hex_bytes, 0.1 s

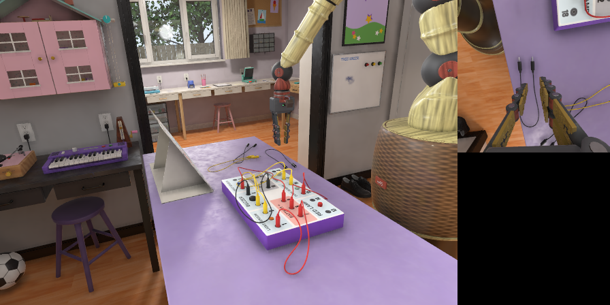R 202 370 1154, -1 100 -1, -97 -1 -23, 26. Base. Camera 490, -2 34 94, 100 6 0

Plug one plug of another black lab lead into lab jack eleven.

7F27FE865800800800CE7800800800
